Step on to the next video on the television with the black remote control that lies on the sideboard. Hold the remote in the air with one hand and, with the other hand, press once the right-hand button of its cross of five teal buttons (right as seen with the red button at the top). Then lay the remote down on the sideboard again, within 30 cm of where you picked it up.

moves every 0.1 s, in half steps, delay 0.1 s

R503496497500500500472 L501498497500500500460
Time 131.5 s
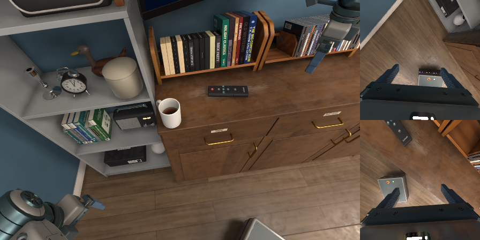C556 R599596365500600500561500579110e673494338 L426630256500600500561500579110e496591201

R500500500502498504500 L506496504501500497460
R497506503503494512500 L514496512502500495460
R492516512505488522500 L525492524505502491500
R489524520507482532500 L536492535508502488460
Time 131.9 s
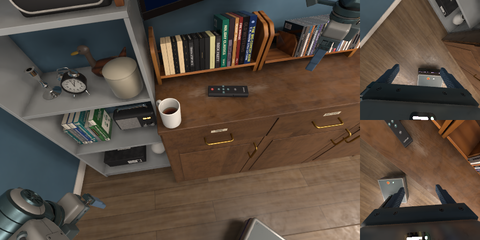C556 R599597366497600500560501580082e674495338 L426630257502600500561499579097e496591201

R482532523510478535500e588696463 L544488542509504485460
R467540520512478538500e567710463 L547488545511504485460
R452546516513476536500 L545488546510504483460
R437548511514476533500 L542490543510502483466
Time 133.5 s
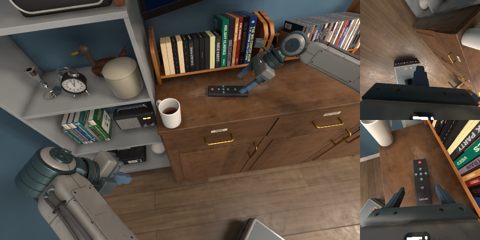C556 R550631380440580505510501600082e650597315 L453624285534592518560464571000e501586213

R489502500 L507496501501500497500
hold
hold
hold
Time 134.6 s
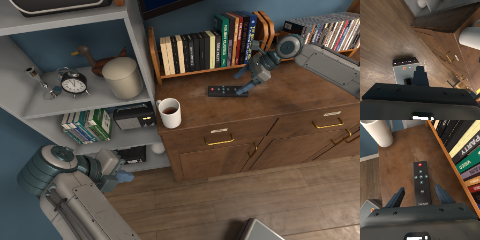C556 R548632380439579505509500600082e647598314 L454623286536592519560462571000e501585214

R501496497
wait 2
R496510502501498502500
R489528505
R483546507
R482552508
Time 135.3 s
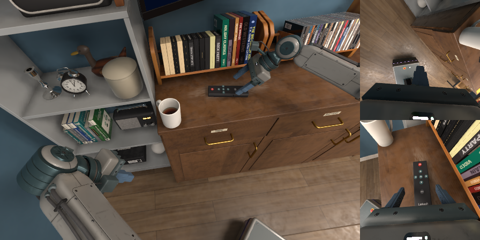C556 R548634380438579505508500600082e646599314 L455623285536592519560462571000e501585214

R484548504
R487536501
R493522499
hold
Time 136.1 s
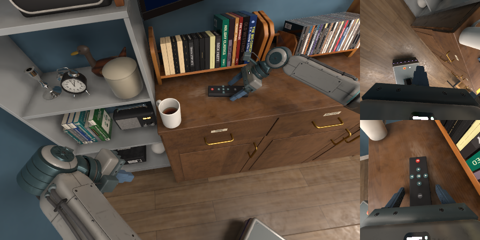C556 R544644382438578505508500600082e639601312 L455623285536592519560462571000e501585214

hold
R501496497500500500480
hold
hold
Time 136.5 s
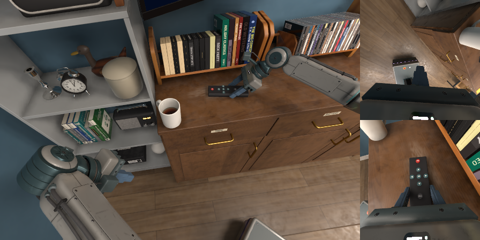C556 R544644382438578505508500600051e639601312 L454623285536592519560462571000e501585214

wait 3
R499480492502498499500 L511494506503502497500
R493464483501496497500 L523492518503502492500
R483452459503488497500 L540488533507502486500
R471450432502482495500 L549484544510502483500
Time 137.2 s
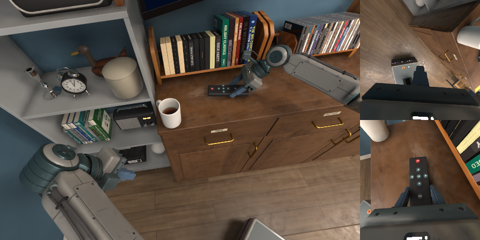C556 R543641381439579504507500600052e640601312 L456623287538590519559460570000e501585214

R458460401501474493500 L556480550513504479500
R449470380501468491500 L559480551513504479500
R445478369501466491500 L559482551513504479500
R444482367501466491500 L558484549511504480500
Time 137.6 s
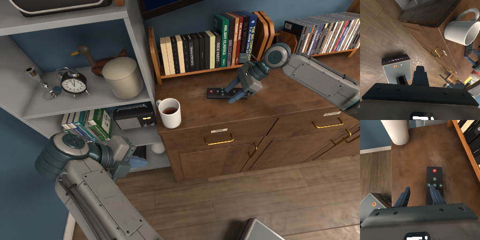C556 R537635366442581497492499600052e637604309 L465620296548584524555450566000e502583218

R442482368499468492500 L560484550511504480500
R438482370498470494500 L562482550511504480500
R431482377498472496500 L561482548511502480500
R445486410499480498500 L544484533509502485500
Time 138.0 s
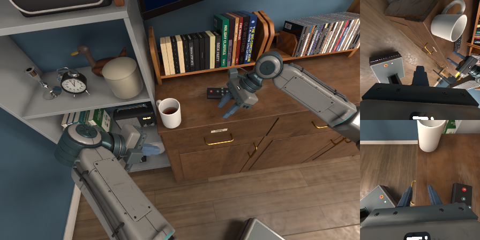C556 R527633345447584487475500597041e627610299 L475618304558577528551440562000e504580222

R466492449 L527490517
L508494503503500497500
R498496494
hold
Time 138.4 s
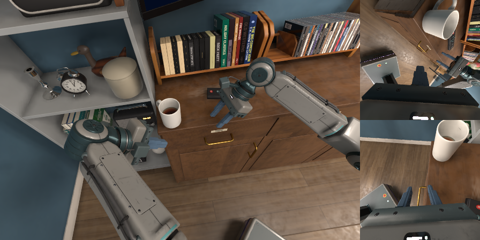C556 R521632336448584483468500595041e618613292 L479617308562573530548435559000e506579224

R501496497500500500540
R508498509500504500540
R520498531501510502540
R535500561500516504535
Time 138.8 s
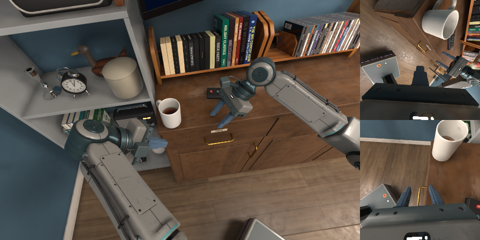C556 R522632337448584483469500595058e618613293 L479617308562573530548435559000e506579224

R549498586500522504500
R561498602500526506500 L504496498
R566498609500530506500
R566498611499532507500
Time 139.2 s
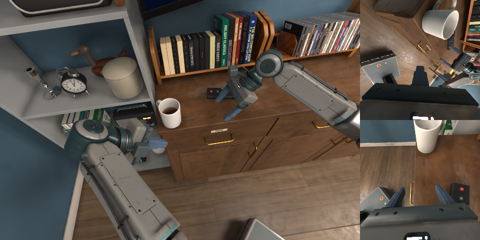C556 R529632351444582490481499598082e627610300 L479617308562573530548435559000e506579224

R566496609499532507500
R564494601500530506500
R560492590500526506500
R552492571500522504500
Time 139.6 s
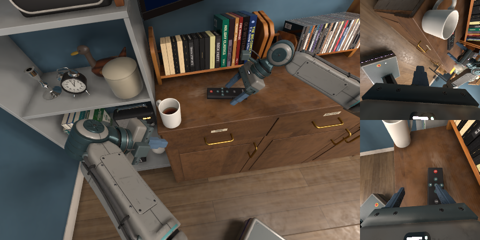C556 R540632368440580499498500600082e639604309 L479617308562573530548435559000e506579224

R540492555500516504500
R527494534501512502500
R516494517
hold
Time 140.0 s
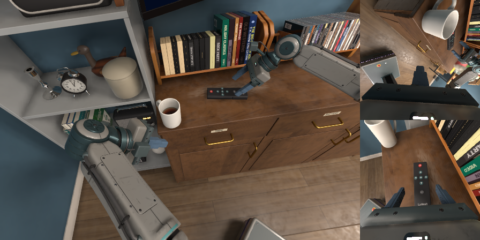C556 R546632378439579504507500600082e646599313 L479617308562573530548435559000e506579224

R502496499
hold
hold
R495508498501500502500
R488520498
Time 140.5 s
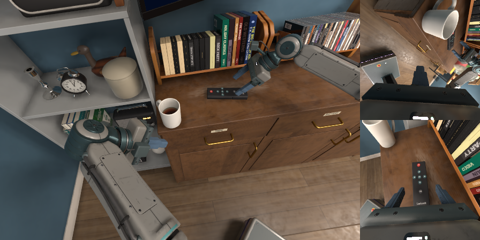C556 R547632378439579505508500600082e646599314 L479617308562573530548435559000e506579224

R480540500
R474554500
R476554499
R481544497500498500500
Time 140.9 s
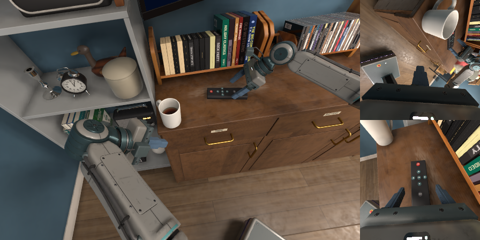C556 R544638379438579505508500600082e643601312 L479617308562573530548435559000e506579224

R488528498
R493518499
hold
R499504498
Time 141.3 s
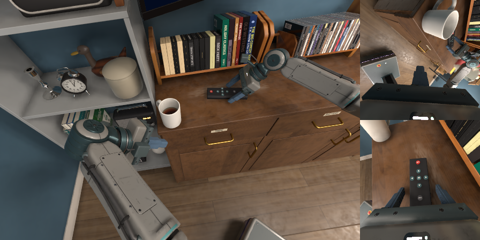C556 R541644379438578504507500600082e638603310 L479617308562573530548435559000e506579224

hold
R501498497500502500460
R501498497500502500460
R501498497500500500460
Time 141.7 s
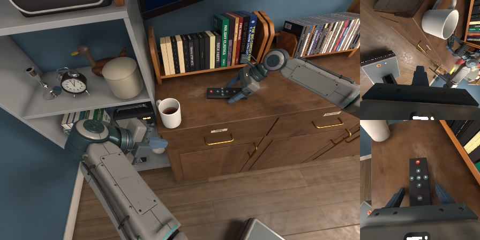C556 R541644379438578505507500600082e638603310 L479617308562573530548435559000e506579224

hold
hold
R501498497500500500474
R499498498
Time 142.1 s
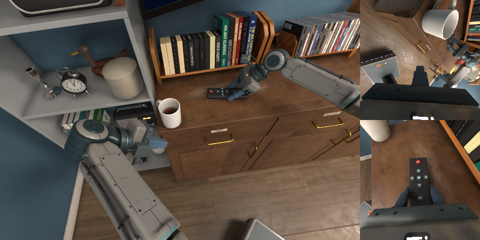C556 R542644379438578504507500600052e638603310 L479617308562573530548435559000e506579224

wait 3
R498482494 L504496500
R495468487502496499500 L506494504501500497500
R483454464503490497500 L512490508502500495500
R473452436504482494500 L515488509503500492500
R462456405502474490500 L518486512505500491500
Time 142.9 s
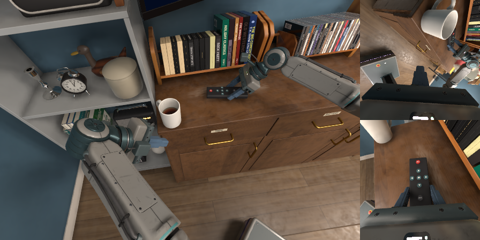C556 R541641377439579504506500600052e638603310 L480617309563572530547434559000e506579224

R456464386502470490500 L518488512505500491500
R452472377502468488500 L520488516505500491500
R451478373501468491500 L521490515505500491500
R447478375499468492500 L521490515505500491500
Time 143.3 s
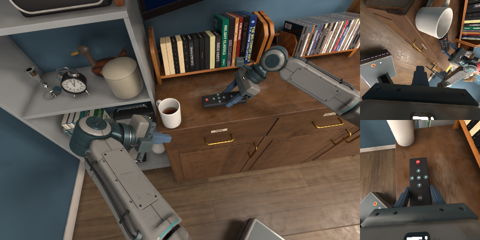C556 R534635361443582496491498600052e633607305 L483615312566568532544431558000e506577225

R441478377497470493500 L521490513503500492500
R431476384498474494500 L522492510503500492500
R421476390500476496500 L523494508504500494500
R411476398502480499500 L522502506504500494500
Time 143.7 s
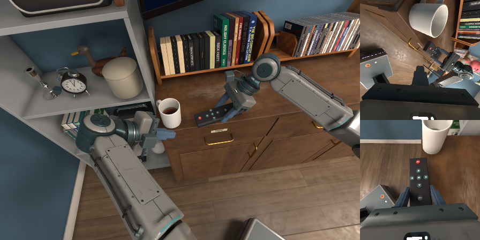C556 R525632341448585486474500596052e622612295 L486614315569564533540428556000e506576226

R408474406504482500500 L524506505
R415476417503484501500 L521510504
R424476428503486501500 L519508503502500499500
R440480441500488500500 L513506501
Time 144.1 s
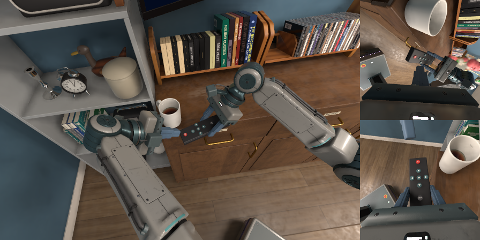C556 R510629326451585482464498593052e605614284 L490615316571562534538426555000e508577227

R455484454500492500500 L511504500
R473488472 L508502499
R487494486
hold
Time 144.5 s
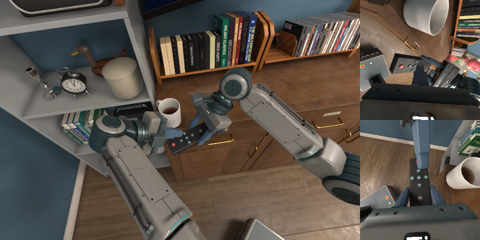C556 R502627318452585479458498591052e595613277 L491617317571562534538425555000e509578227

hold
hold
L510504504
L517512510
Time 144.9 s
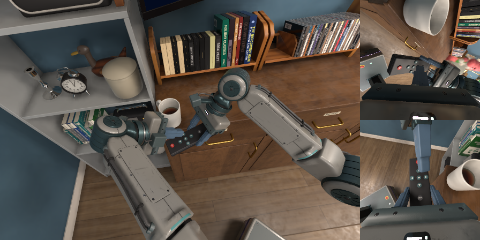C556 R501627318452585479458498591052e594613277 L492617317571562534538426555000e510578227

L523516512
L519518509
L513518505
L507520501
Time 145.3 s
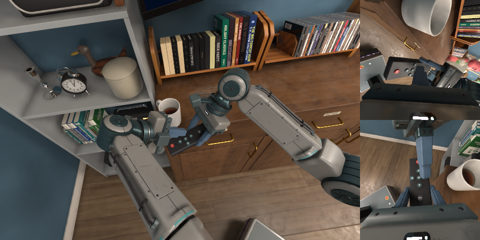C556 R501627318452585479458498591052e594613277 L494619319571562534538426555000e511577228

L504516498
L503512497
hold
R500490496
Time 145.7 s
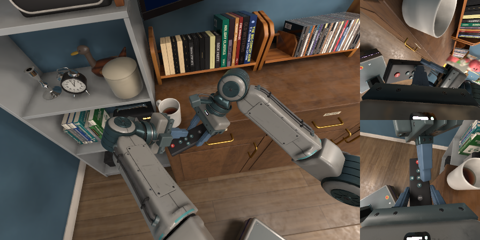C556 R501628318453586480459499591052e594613277 L495622320571561534538425554000e510577229

L500490496
L498478494
L489462489
L481454486
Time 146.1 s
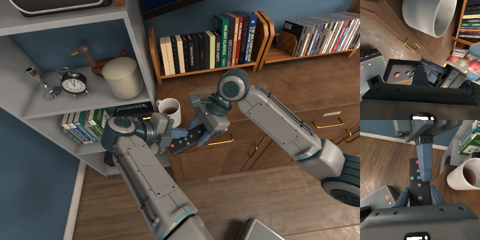C556 R501627318452585480459499591052e594613277 L495622319571561534538425555000e510577228

L483462485
L489476489
hold
hold
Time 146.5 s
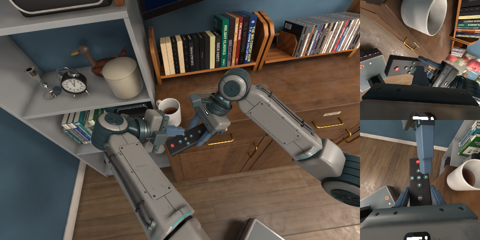C556 R501627318452585479458498591052e594613277 L492616318571562534538426555000e510577228

hold
hold
R521502515500502500500 L486484488
R543506534501506502500 L470472476503498501500
R571514559498512501500 L450466454505494502500
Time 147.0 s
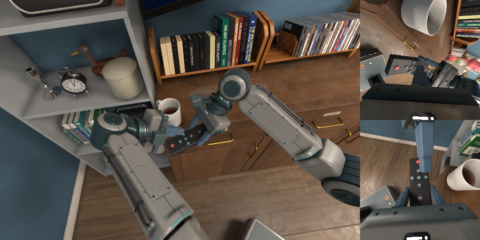C556 R502627318452585479458498591052e595613277 L492616318571562534538426555000e509577228

R587516576496516502500 L443470433508490503500
R595518592496518502500 L442482414510488502500
R595518601497520503500 L446492403510486504540
R587518609500524504500 L455494404509486505540
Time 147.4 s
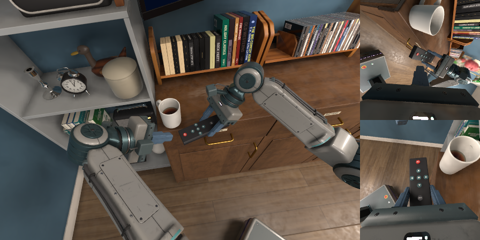C556 R514630329450585482465499594052e609614287 L483611309568561540537424554000e507583221

R579518614502526504500 L463494413509488505540
R569516623502528504500 L473490431506492504540
R563516628502530506500 L480490448505494502540
R557518630501534508500 L489492468503498501540
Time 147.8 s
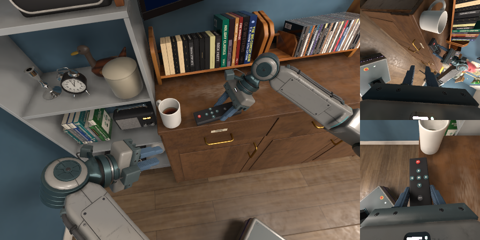C556 R527633348446583489479499598052e625610299 L476610295563561547535423553038e508594209

R555520629499534509500 L496494484500500500525
R553522614498532510500 L500496494500500500500
R548524597499528509500
R537528567500522506500
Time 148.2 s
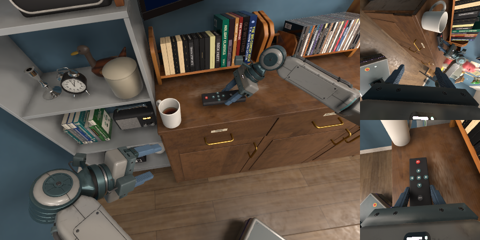C556 R536637369441581499497499600052e634604308 L474610292563561548535422552082e507595207

R526532541500514504500
R516528517501508502500
R509522505 L500498496
hold
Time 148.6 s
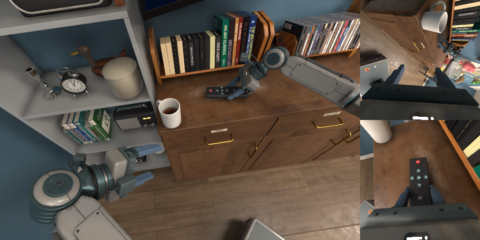C556 R541643379439579504507500600052e637603310 L474610291562561549535422552082e507596206

hold
hold
R501496497500500500500
hold
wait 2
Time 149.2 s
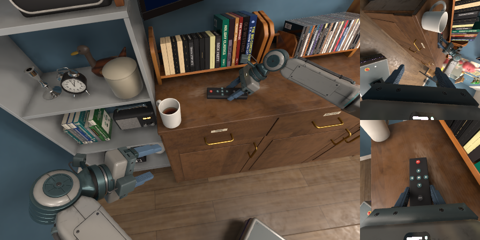C556 R541644379438578505508500600052e638603310 L475610291562561549535422552082e507596206

R499496498502500499530
hold
hold
R501496497500500500500
hold
